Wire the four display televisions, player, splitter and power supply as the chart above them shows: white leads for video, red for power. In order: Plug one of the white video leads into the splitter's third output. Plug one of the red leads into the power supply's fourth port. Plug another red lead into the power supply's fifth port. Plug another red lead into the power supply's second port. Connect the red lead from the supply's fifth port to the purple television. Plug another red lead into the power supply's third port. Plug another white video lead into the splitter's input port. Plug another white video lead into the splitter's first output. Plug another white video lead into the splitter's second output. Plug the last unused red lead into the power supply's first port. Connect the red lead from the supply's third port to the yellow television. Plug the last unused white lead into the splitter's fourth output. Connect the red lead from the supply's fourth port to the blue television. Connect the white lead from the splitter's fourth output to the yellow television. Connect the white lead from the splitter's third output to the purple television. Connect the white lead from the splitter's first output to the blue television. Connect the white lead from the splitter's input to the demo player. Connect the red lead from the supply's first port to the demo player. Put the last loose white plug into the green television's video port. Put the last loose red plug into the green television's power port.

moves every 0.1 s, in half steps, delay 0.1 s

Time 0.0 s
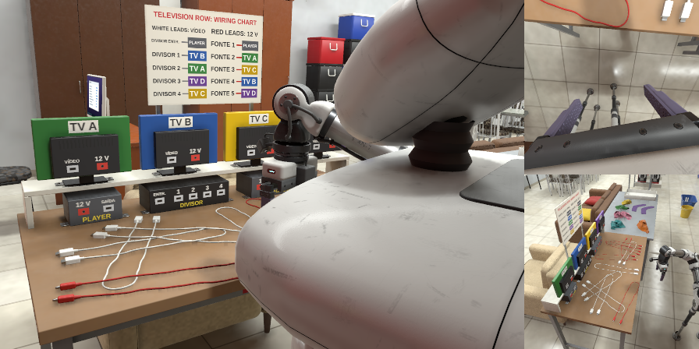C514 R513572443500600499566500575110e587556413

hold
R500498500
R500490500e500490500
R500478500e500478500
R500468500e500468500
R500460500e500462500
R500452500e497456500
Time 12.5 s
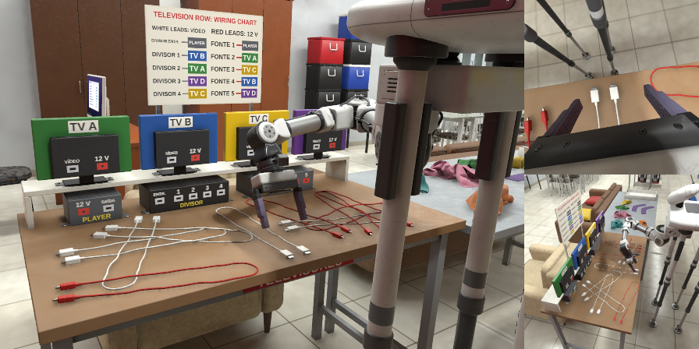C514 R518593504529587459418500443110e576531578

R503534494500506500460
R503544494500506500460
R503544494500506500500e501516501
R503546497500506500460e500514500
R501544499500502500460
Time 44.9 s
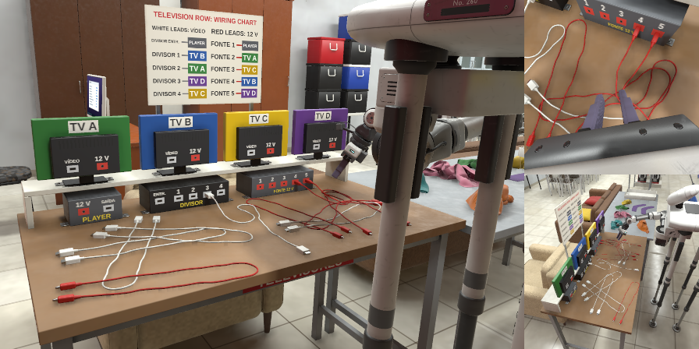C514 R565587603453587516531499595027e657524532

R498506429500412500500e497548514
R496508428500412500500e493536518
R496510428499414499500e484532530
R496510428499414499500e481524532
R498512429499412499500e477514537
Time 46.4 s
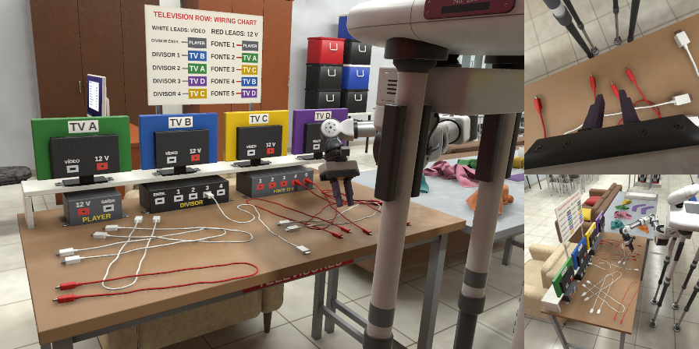C514 R564595548521587455409500458027e640536554

R500504486499482501500e486478508
Re494488503
R500500497500498500500
R500500500
hold
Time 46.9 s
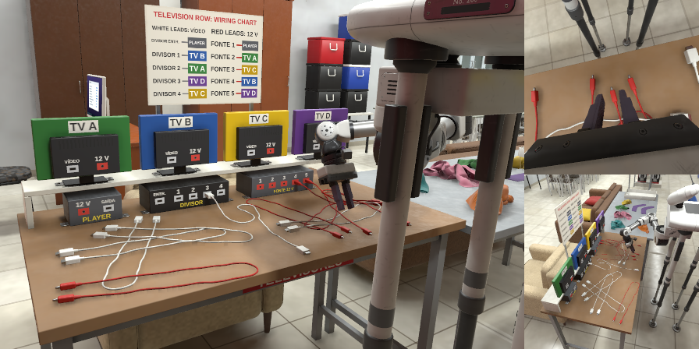C514 R565596545526587458415500447027e637532557

R500508500
R500526500499496499500
R499542501499492499500
R500552503501490499500
R500550500501490499500e489518511
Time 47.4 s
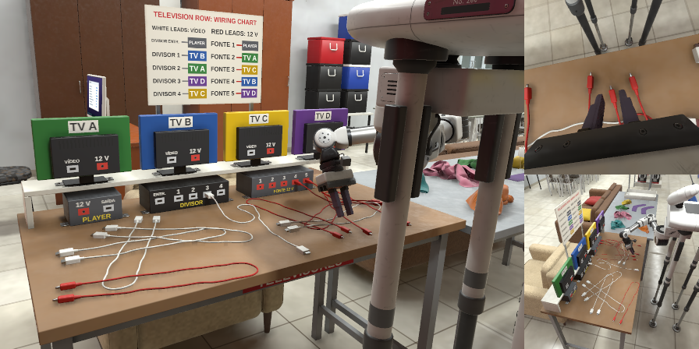C514 R564603546528586458417500444027e636536558

R500542500
R499532501
R499526501
R500518500501500501473
R500510500
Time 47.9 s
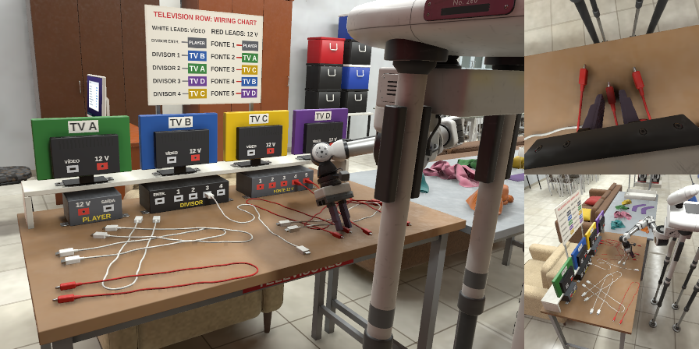C514 R564612546530586459419500441027e634541560

hold
hold
hold
hold
hold
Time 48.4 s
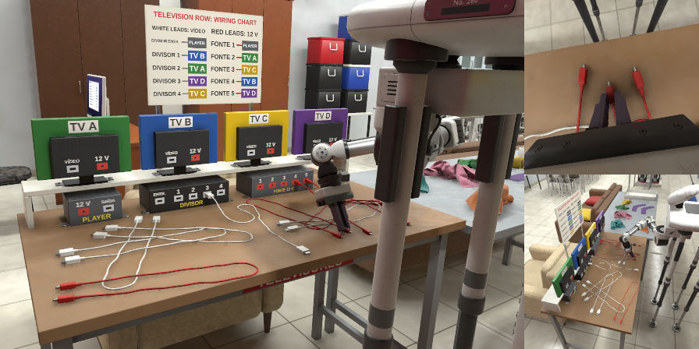C514 R564612546530587460419500441012e634541560

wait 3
R500484500499500501500
R499460501499504501500
R496436510500518500500e510464490
R490426518500536500500e516460485
R480440531499556501500e520472480
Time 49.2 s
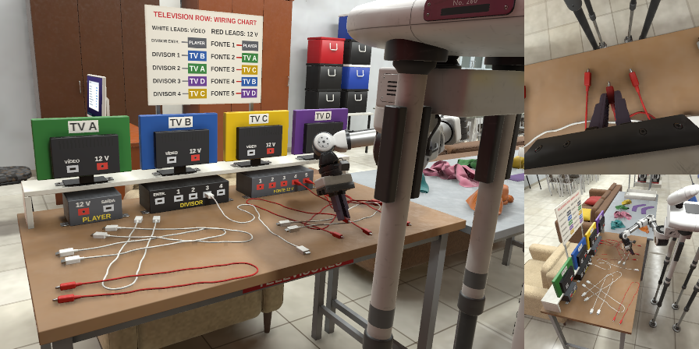C514 R564602547526587457414500449012e635537558

R473462541497574500500e526486478
R471474545497582500500e529496475
R471478545499582501500e527496473
R470480544501582501500e531494469
R470482546501582501500e529492469
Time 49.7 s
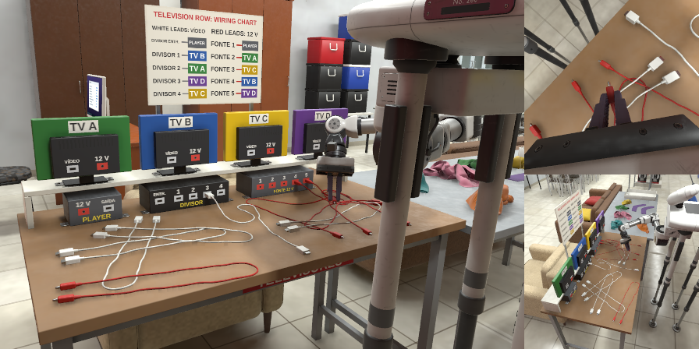C514 R556593558492586450401500516012e642533552

R470484546499582501500e524484471
R470486546499582501500e526482469
R470488546501582501500e521480470
R473492546501582501500e517474472
R473496546500582503500e512462475
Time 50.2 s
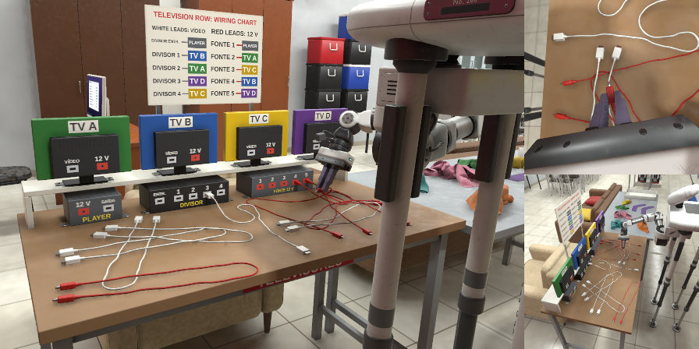C514 R548589570460587470440500580012e648529545

R471498548500582503500
R471500545499582501500
R470504544500580500500e475420500
R473508541501574501500e457408508
R474510537501568501500e460440517
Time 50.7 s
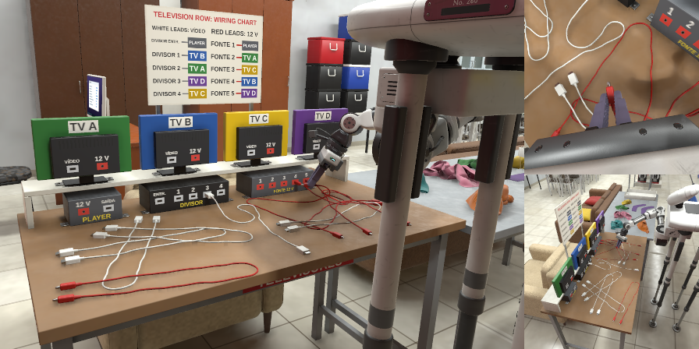C514 R540590583450587506511500599012e647515541

R477512534499566501500e471490528
R477514537499566501500e480534539
R474514542500566500500e480564551
R466522556500566500500e454566567
R457530573500562500500e429546576
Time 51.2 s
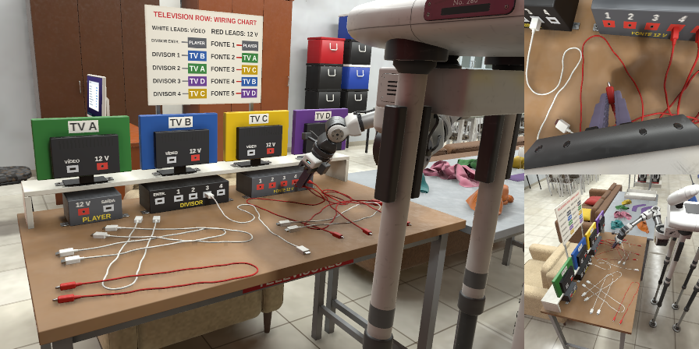C514 R534594594463587533566500575012e640514550

R453538580500546500500e423538570
R453540577500528500500e427538557
R457536573e439534543
R464532563e450530532
R473524546e463524522
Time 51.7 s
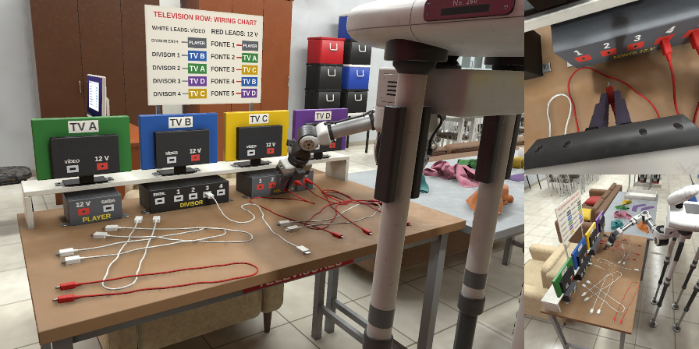C514 R521603614474586543585500552012e621526566

R484516530e479514513
R491508514
hold
R500500500
hold
R501498501500502500500
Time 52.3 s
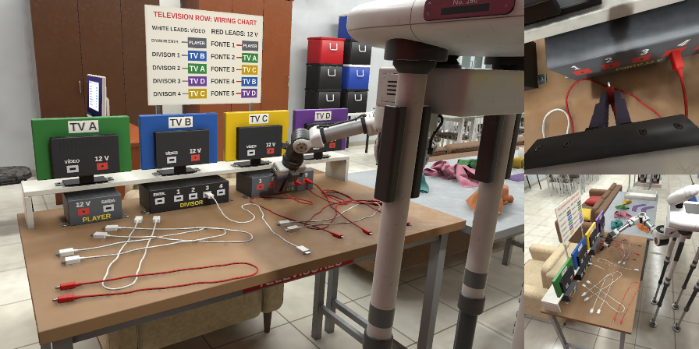C514 R518606620474586543585500552012e616529570

R500494511
R500492520500502500500
R500492523500502500500
R498494518
R497498514
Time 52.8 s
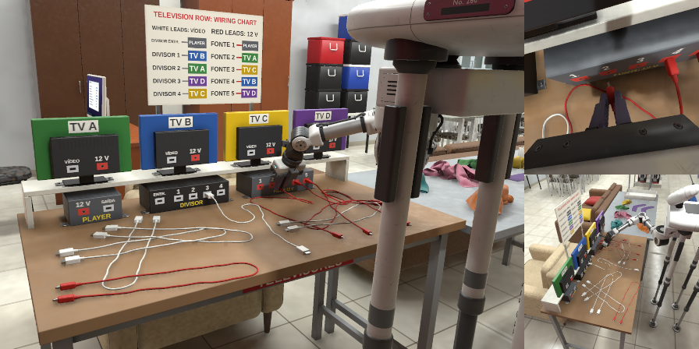C514 R518604623474586543586500551012e615529570

R497500511
R494500511
R491500511
R490500513
R493498515
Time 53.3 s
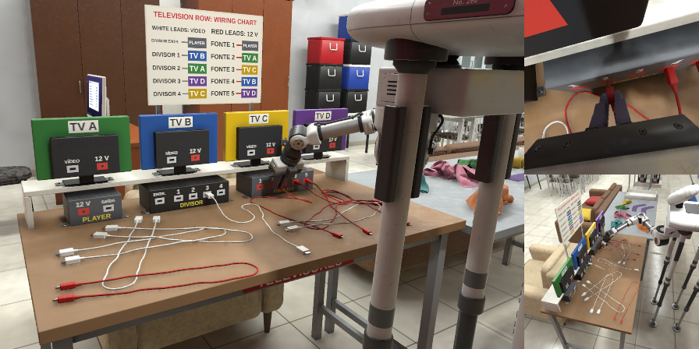C514 R517604626474586543586500551012e613530571

R490500518
R489500520
R490500518
hold
R499500504e497492500
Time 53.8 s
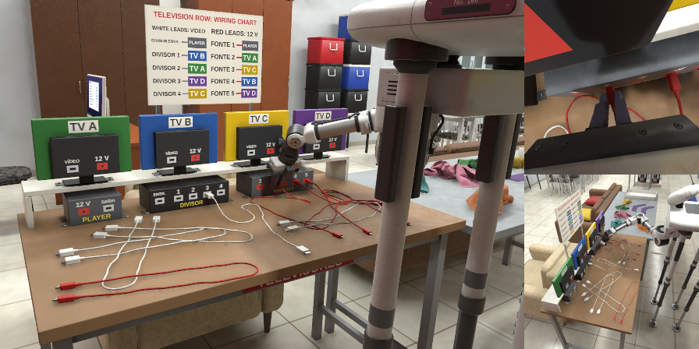C514 R515604628475587542586500551012e611530572

R501500499e506494497
R503500497e506496497
Re500500500
R503498497
hold
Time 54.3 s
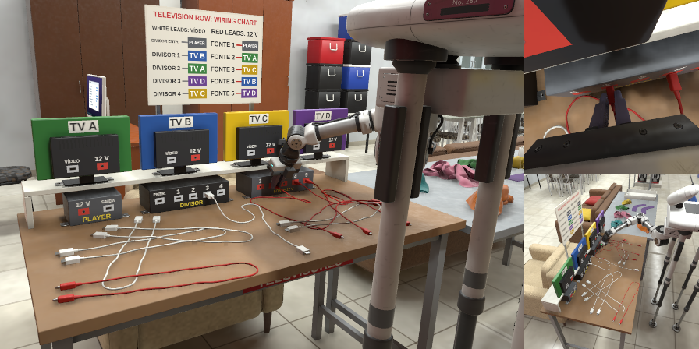C514 R515604628474586544586500551012e611529572

hold
R500498500500500500500
hold
hold
hold
R501500499500500500515
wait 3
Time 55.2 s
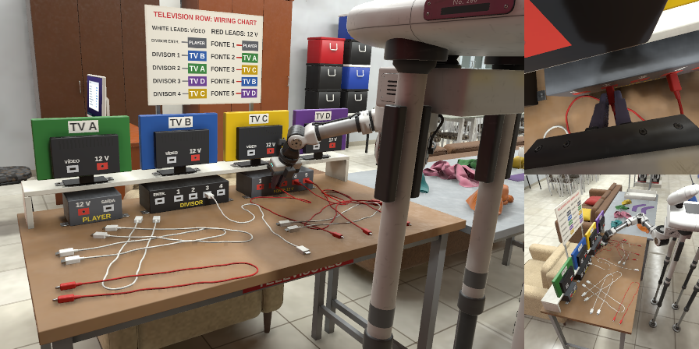C514 R515604628474586543586500551012e612530572

hold
hold
R500498500
R507488487
R517472472
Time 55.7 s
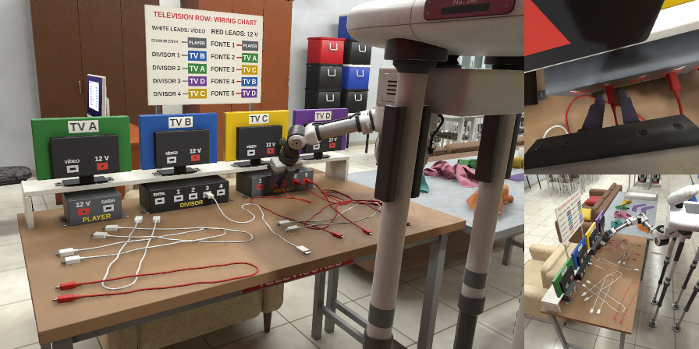C514 R515604628474586543586500551027e612530571

R532458452e537466478
R540450435e551454467
R552448418499498499500e563452455
R562450409499492499500e577454441
R574458410499472499500e594462422
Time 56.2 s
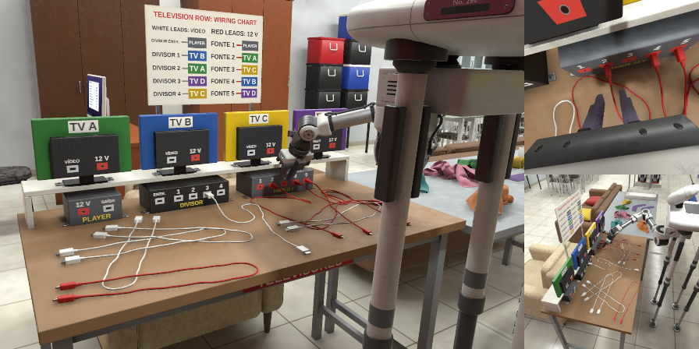C514 R525593614474586543586500551027e623520564

R584468417499450499500e610478401
R581482437500436500500
R571494458500430500500
R568500470500428500500e569570433
R570504471500426497500e560598444
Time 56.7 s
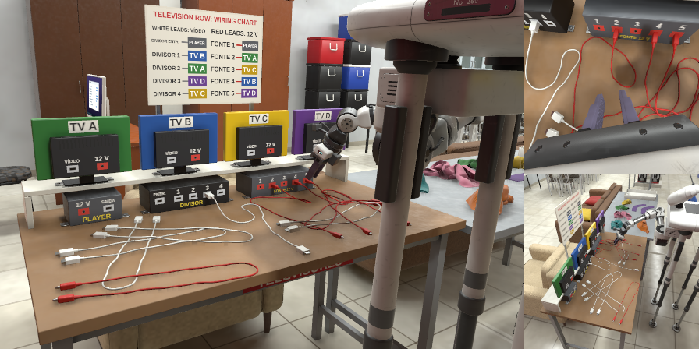C514 R545587594459587528555500584027e649518541

R572504468500422497500
R574506467499418499500
R577508467500416500500
R578510465500414500500e509540489
R580510464499414499500e499522501
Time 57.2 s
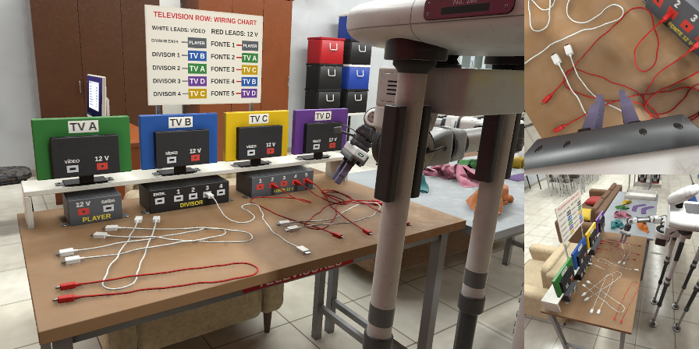C514 R564587586451587494485499599027e660539529

R580510464499414499500e496518507
R580512464499414499500e494494511
R580516464500414497500e497486508
R581514465500414497500e497488508
R581516465500412497500e497460503
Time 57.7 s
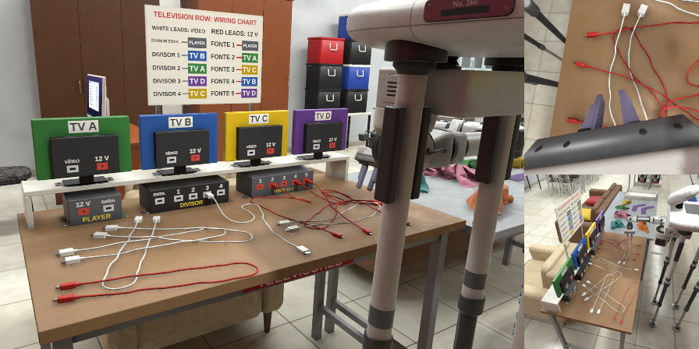C514 R585590576470587461420499559027e660541529

R582518467500412497500e494420503
R582516467499414499500e494422497
R577514470499420499500e496430490
R564516474499432499500e502456482
R551510481501446499500e503480483
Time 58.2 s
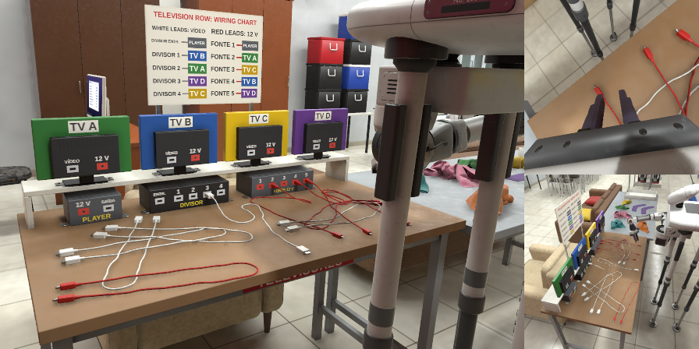C514 R606594567507587451401499485027e659525528

R534508486501462499500e507492482
R523504492500476500500
hold
R501500499500498500500
hold
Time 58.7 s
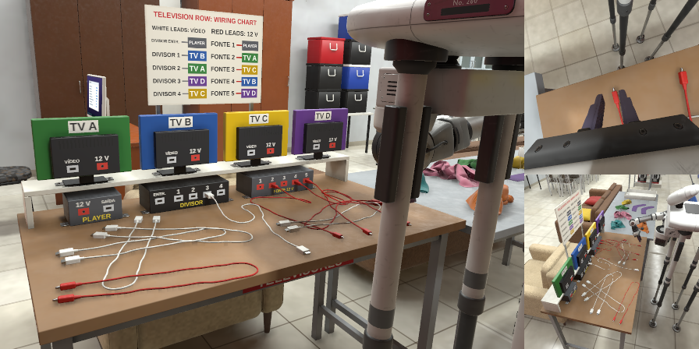C514 R615596564522587455411499455027e660522524

R500500500
R499506501
R497522503500498497500
R496538504500494497500
R494548503500494500500
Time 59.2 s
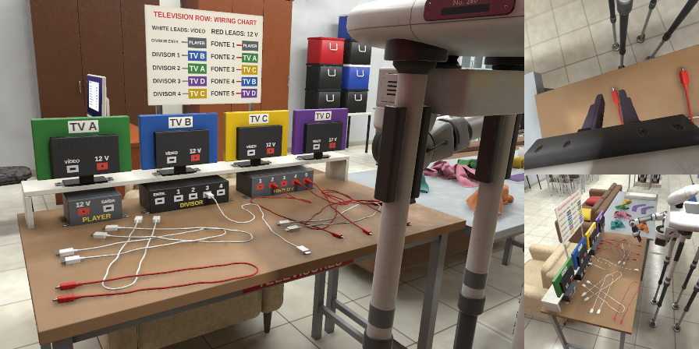C514 R615598564523587456411500455027e660524525

R494550503500496500500
R497546503
R499538501500498500500e496518513
R500528500e499508504
R499522499500498500473
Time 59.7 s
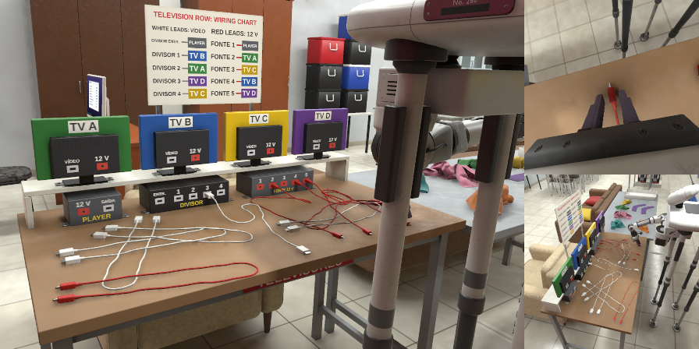C514 R614610564525586456412500452027e659531529

R500512500500500500500
hold
hold
hold
hold
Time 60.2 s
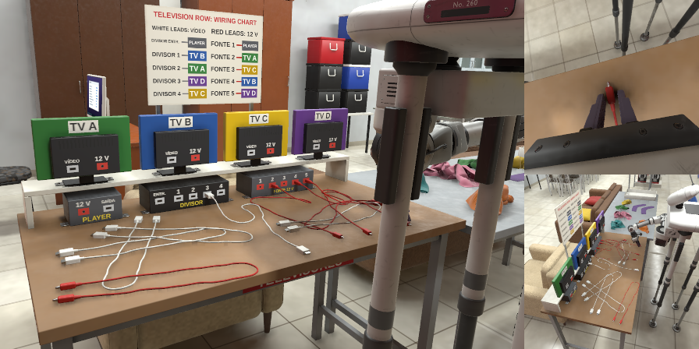C514 R613612564524586456413500451015e659532530

hold
hold
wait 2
R501484501501502499500
R500460506501508499500
R494432520500526500500
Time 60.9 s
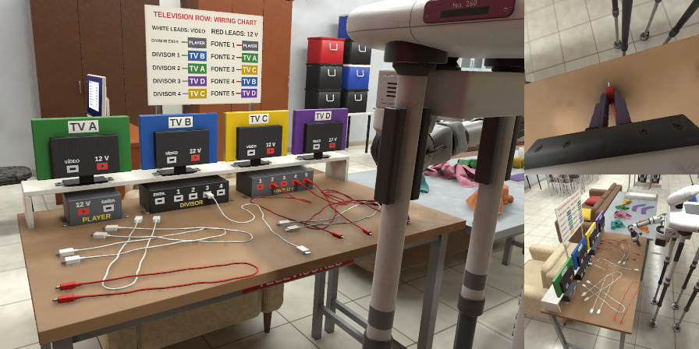C514 R614610565524587456412501453012e659531529

R488418537500548500500e496466501
R483422551500568500500e491468508
R480436559499580501500e490478513
R477454562500584503500e493492510
R478468563501584501500e496498507
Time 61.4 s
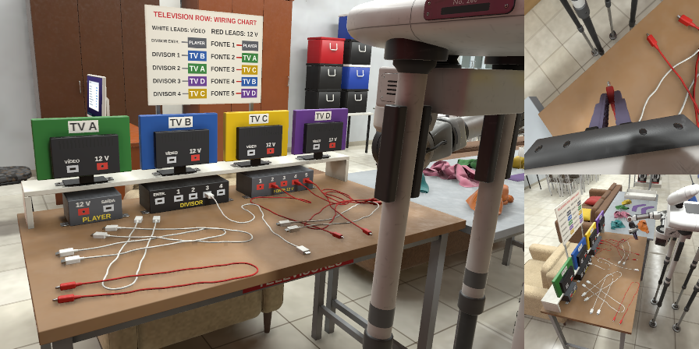C514 R609591577498587450400501506012e657524530

R478478563500584500500e499498501
R478480563500584500500e501496496
R477478565501584501500e503492492
R480478565501582501500e503486489
R480478565501582501500e504484484
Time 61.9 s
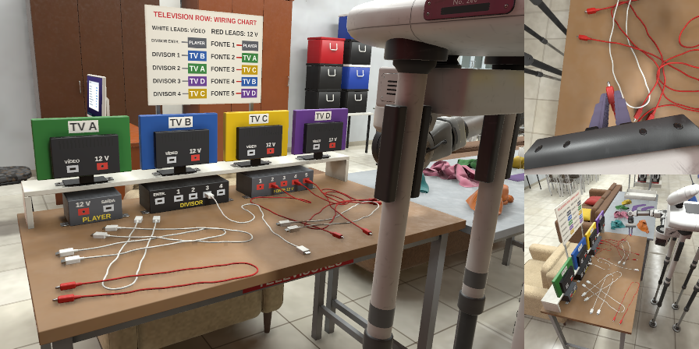C514 R603584594463587466433501575012e657523531

R480478565501584501500e504480482
R478478566501584501500e503474480
R480478565501584501500
R480478565501584501500e500480489
R480476565500584500500e497478491
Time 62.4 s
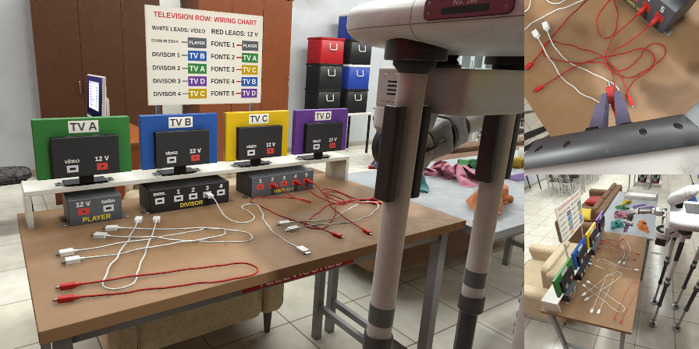C514 R597579612450587502505501600012e657516527

R480476565500584500500e492474500
R478476566501582501500e486476511
R470480578501578501500e477484531
R462484587501572501500e466494556
R455492592501552499500e458516575
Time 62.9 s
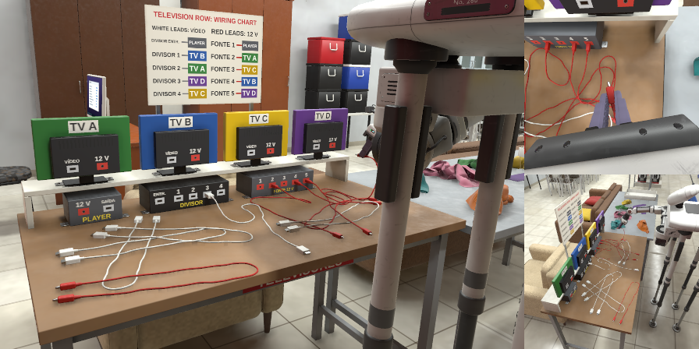C514 R591573631465587535572501569012e654511530

R453498589501532499500
R454504582500518500500
R458506572
R470508552
R481506532e473504529
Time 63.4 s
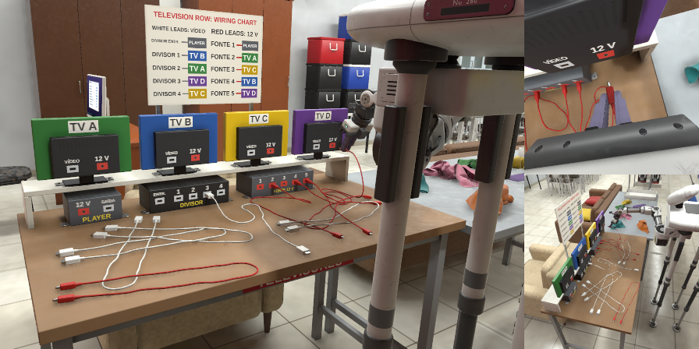C514 R579573653473587542585501552012e641515549

R490502515
hold
hold
hold
R498496510
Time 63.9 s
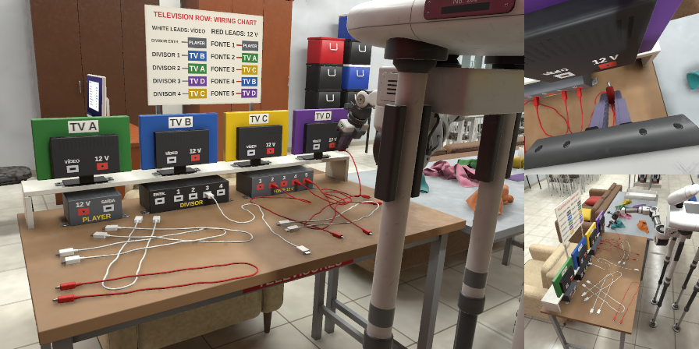C514 R577573656474587542585501552012e637516553

R496492521
R494492523
R494494517501502499500
R494496511
R496498510
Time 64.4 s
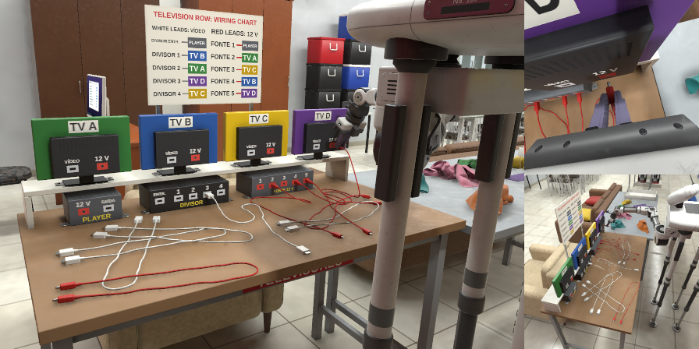C514 R576572660474587543586500552012e634517556

R494502511
R493502513
R493500513
R491500514
R490502518500500500500
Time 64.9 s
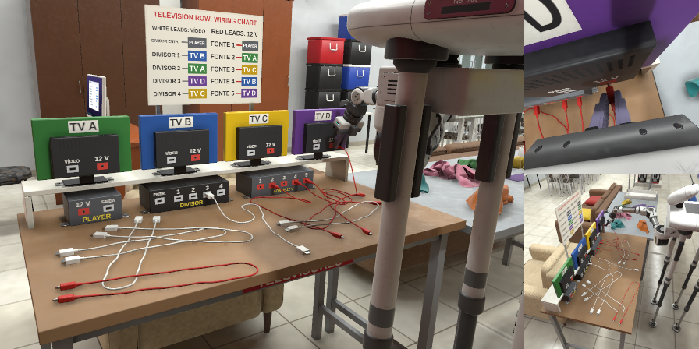C514 R575571662474587542586500552012e632518558

R489502520
R490502518
R491502514
R497502503
R503502497
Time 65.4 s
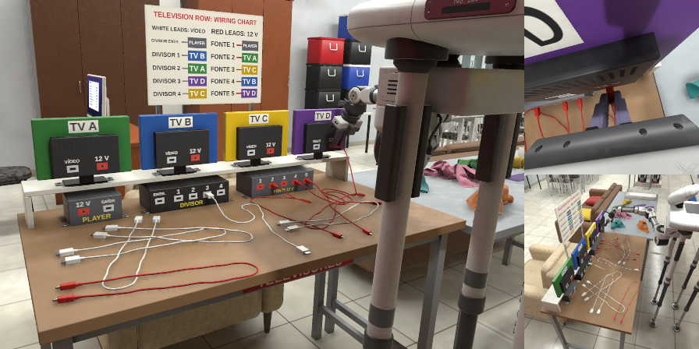C514 R574571664475587541586500552012e629519560

R503502494e509494492
Re503492494
hold
hold
R500500500500500500500
hold
